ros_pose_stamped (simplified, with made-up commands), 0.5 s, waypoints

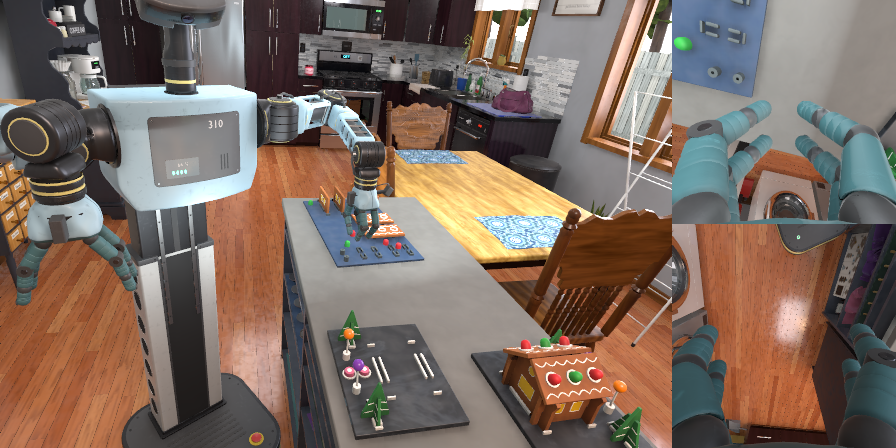R 331 -290 290, 0 0 -100, 36 93 0, 112, tips 19 -66 131, 19 66 131, -19 66 131, -19 -66 131. L 249 386 146, 0 0 -100, 98 -21 0, 22, tips 19 19 131, 19 -19 131, -19 -19 131, -19 19 131. Base. Camera 935 -371 653, -65 63 -43, 67 74 8
right_pose: {position: {x: 0.3312, y: -0.2897, z: 0.2902}, orientation: {x: -0.181, y: -0.983, z: 0.000, w: 0.002}}
right_gripper: {position: 0.1117}
right_thumb: {thumb_x: 0.0186, thumb_y: -0.0659, thumb_z: 0.1311}
right_index: {index_x: 0.0186, index_y: 0.0658, index_z: 0.1312}
right_middle: {middle_x: -0.0186, middle_y: 0.0658, middle_z: 0.1312}
right_ring: {ring_x: -0.0186, ring_y: -0.0658, ring_z: 0.1312}
left_pose: {position: {x: 0.2489, y: 0.3858, z: 0.1461}, orientation: {x: 0.778, y: 0.629, z: -0.002, w: 0.000}}
left_gripper: {position: 0.0216}
left_thumb: {thumb_x: 0.0186, thumb_y: 0.0190, thumb_z: 0.1309}
left_index: {index_x: 0.0186, index_y: -0.0188, index_z: 0.1311}
left_middle: {middle_x: -0.0186, middle_y: -0.0191, middle_z: 0.1310}
left_ring: {ring_x: -0.0186, ring_y: 0.0191, ring_z: 0.1309}
base: {forward: 0.0000, left: 0.0000, turn_left: 0.000}

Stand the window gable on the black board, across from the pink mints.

right_pose: {position: {x: 0.3305, y: -0.2899, z: 0.2904}, orientation: {x: -0.181, y: -0.983, z: 0.000, w: 0.002}}
right_index: {index_x: 0.0186, index_y: 0.0657, index_z: 0.1312}
right_middle: {middle_x: -0.0186, middle_y: 0.0657, middle_z: 0.1312}
right_ring: {ring_x: -0.0186, ring_y: -0.0657, ring_z: 0.1312}
left_pose: {position: {x: 0.1012, y: 0.5406, z: 0.1529}, orientation: {x: 0.571, y: 0.821, z: -0.003, w: -0.001}}
left_gripper: {position: 0.0218}
left_thumb: {thumb_x: 0.0186, thumb_y: 0.0187, thumb_z: 0.1308}
left_index: {index_x: 0.0186, index_y: -0.0195, index_z: 0.1310}
left_middle: {middle_x: -0.0186, middle_y: -0.0192, middle_z: 0.1309}
left_ring: {ring_x: -0.0186, ring_y: 0.0192, ring_z: 0.1309}
base: {forward: 0.0000, left: 0.0001, turn_left: 0.000}
